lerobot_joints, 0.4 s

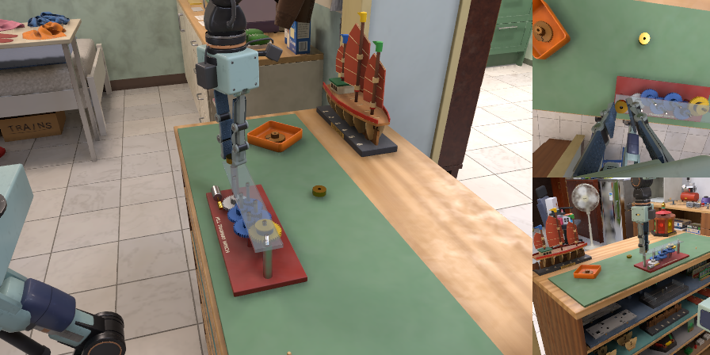R joints 5 19 7 103 -2 59 160, 492 6 111, 0 0 -100, 38 -93 -1, 24. Torso joints 288. Base. Camera 378 -682 465, 21 83 -51, 97 -26 -2
{"j1.pos": 4.9, "j2.pos": 18.7, "j3.pos": 6.7, "j4.pos": 102.6, "j5.pos": -2.2, "j6.pos": 59.1, "j7.pos": 160.3, "grip.pos": 17, "t1.pos": 287.8, "forward.pos": 0.0, "left.pos": 0.0, "turn_left.pos": 0.0}

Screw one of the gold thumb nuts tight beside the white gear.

{"j1.pos": 4.7, "j2.pos": 18.5, "j3.pos": 6.6, "j4.pos": 102.7, "j5.pos": -2.4, "j6.pos": 58.7, "j7.pos": 161.3, "grip.pos": 28, "t1.pos": 287.9, "forward.pos": -0.1, "left.pos": 0.0, "turn_left.pos": 0.0}
